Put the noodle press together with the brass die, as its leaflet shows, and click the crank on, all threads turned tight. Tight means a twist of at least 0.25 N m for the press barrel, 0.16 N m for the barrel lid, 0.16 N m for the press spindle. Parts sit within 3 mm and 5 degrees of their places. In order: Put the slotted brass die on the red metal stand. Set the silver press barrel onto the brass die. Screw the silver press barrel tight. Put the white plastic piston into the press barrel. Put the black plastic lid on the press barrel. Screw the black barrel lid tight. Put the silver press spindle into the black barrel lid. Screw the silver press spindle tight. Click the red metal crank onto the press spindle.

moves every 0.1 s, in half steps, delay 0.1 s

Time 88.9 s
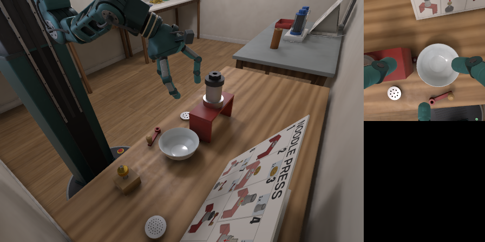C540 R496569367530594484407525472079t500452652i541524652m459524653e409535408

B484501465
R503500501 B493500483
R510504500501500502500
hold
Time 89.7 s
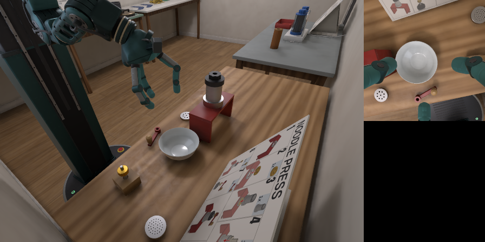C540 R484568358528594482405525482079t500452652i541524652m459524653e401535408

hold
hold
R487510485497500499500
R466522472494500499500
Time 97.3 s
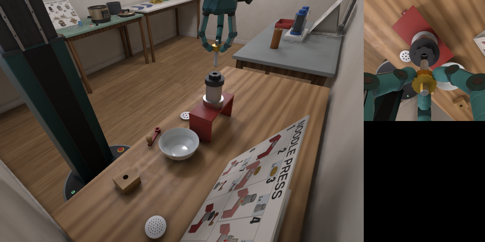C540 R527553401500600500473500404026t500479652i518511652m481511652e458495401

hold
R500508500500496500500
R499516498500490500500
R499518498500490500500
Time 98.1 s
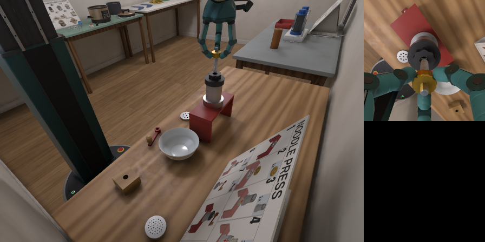C540 R527559401500600500480500402026t500479652i518511652m481511652e460492400

R500514500
R500512500
R500508500
R500504500500512500500m513491493
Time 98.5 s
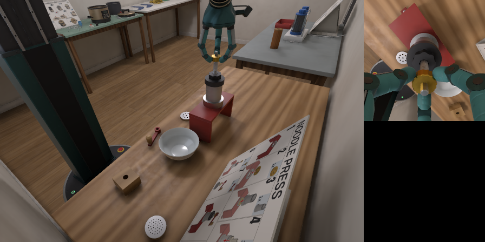C540 R527561401500600500480500402026t500478652i518511652m481511652e461491400

R499502498498528501500m513491493
R499502498500556500500m513491493
R499502498500582500500m513491494
R497502499500596500500m513491494
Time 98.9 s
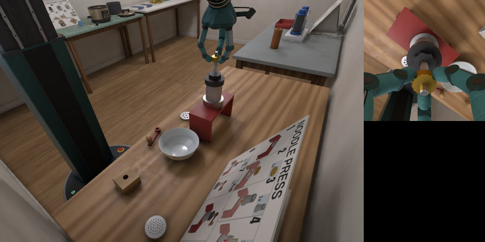C540 R527562401500600500443500418026t500478652i518510652m481511652e453503403

R497502499500602500500m513491493
R497502499500604500500i487492494m513491493
R497502499498606501500m513491493
R498502501499578498500m513491493
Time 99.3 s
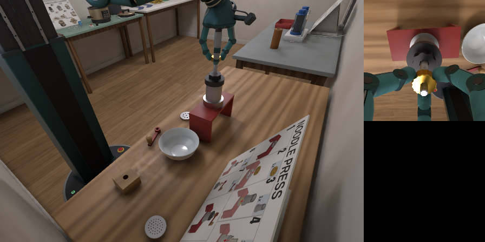C540 R527562401499600501402499482026t500478652i518510652m481511652e446513409

R498502501499536498500m513491493
Rm513491494
Rm513491494
Rt500510496i487493494m512491494
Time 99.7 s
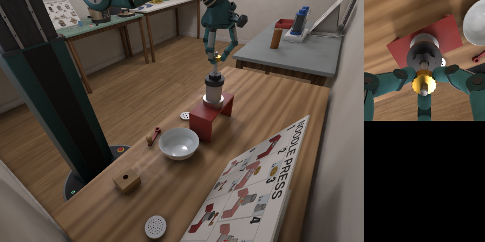C540 R527562401500600500400500498026t500478652i518510652m481511652e445514411

Rt500505498i494496497m506495497
R500500500500496500500t500499500i500500501m501500500
R500500500501492502500i501500500m499500500
R500500500499488503500t500499500i501501500m499501500
R501500502497474507500t500498500i502501500m498501500
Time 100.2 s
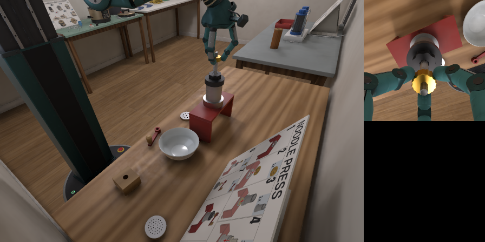C540 R527562401500600500400500493030t500476652i519511653m480512652e445514410

R503500501497452514500t500497500i503502500m497502500
R504500502497442517500t500495500i505503500m496502500
R504498502496442515500t500496500
R501498502493442515500m498501500
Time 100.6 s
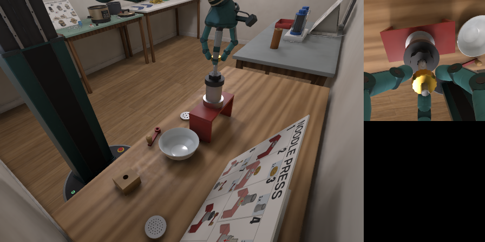C540 R527562401491600497407491464036t500473652i522513653m477513652e451508409

R501498502492442513500
R502500503489428512500
R499500503486406515500
R498498504488390511500
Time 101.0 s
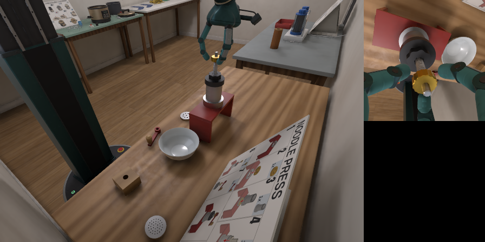C540 R527562402485598484436478427041t500471652i525515653m475514652e459497408

R497498502495384503500m499500500
R496500501500386500500
R494500499502386499500
R495500496503386501500
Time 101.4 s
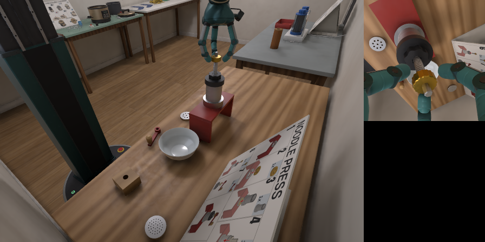C540 R527562402502596472513472405042t500471652i525515653m475514653e464489410

R495500496503386501500
R498498497503386501500
R498500497503384501500
R499500498502386499500
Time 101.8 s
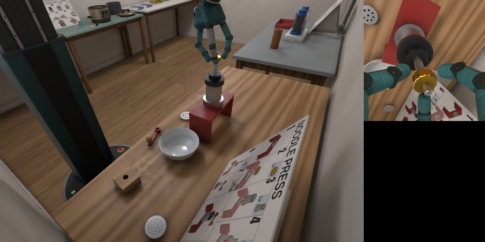C540 R527562401522596485581473448042t500471652i525515653m475515653e464489410

R499500498502386499500
R501500497500386500500
R502498496500386500500
R502500499503384501500
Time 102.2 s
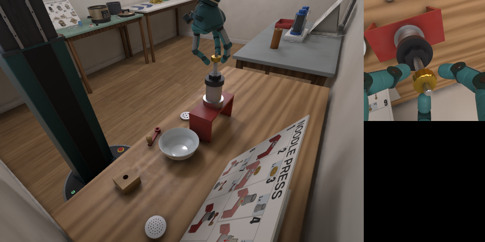C540 R527561401525596511589472537042t500471652i525515653m475515653e463490410

R502502499503384501500
R503500498500386500500
R504500499500386500500
R504500502502386499500
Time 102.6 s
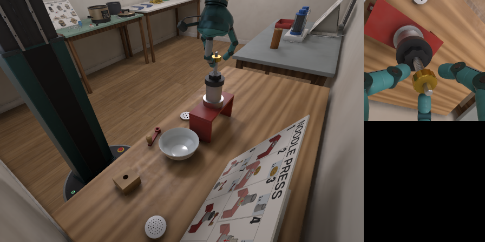C540 R527561401510596527538472588042t500471652i525515653m475515653e464489410

R504500502502386499500
R503500501502386499500
R504500502502386499500
R504502502502386499500
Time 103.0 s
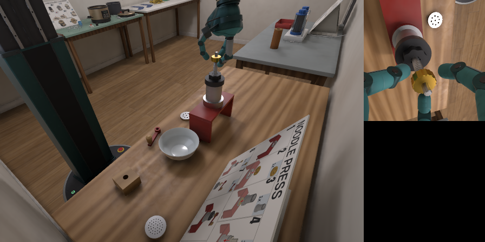C540 R527561401486595526457470585042t500471652i525515653m475515653e463490410

R502500503503386501500
R503498501502414499500
R502500499501462497500
R499502498500492500500
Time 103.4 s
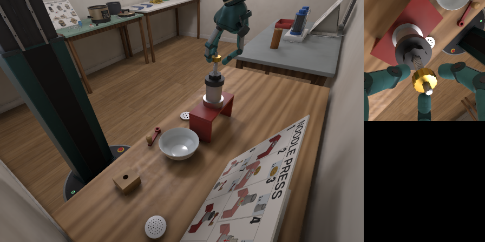C540 R528561401471595509409470528042t500471652i525515653m475515653e463490410

hold
hold
Ri498499499m501500500
Rt500505500i495497499m504497500
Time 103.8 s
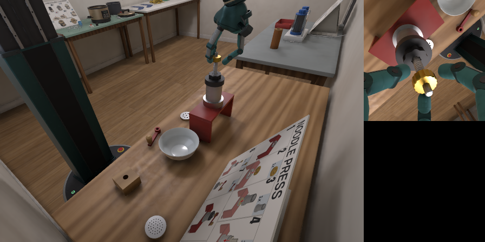C540 R527562401471595508409470527042t500471652i525515653m475515653e464489410

Ri495497500
Rt500505500m504497500
Rt500505500i496498500m505497500
Rt500505500i495497500
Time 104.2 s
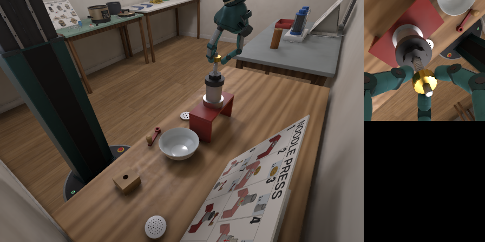C540 R527562401471595509409470527031t500476653i520512653m480512653e464489410

Rt500501500i499499500m501499500
Rt500506497i492495496m508495496
Rt500512494i484491491m515491491
Rt500516493i480489489m520489489
hold
R499498498500530500500t500515493m518490490
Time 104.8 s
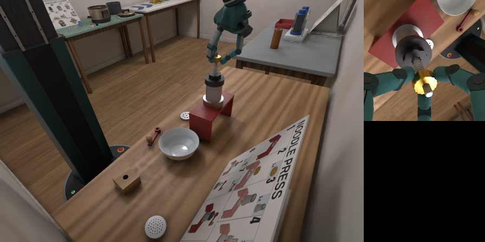C540 R527562401471595509409470527027t500478652i519511652m481511652e464489410

R498498497500574500500
R496498498498604501500
R496498498497612499500
R496498498497614499500
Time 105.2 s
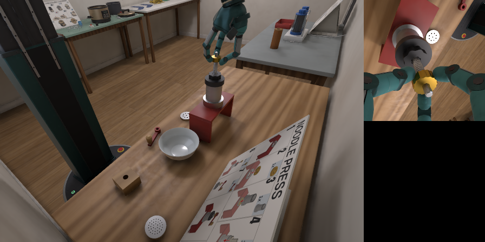C540 R527562401480595523439470573027t500478652i518511652m481511652e463491410

R494498499498612501500
R496498501498612501500
R496498501498612501500
R495498503498612501500
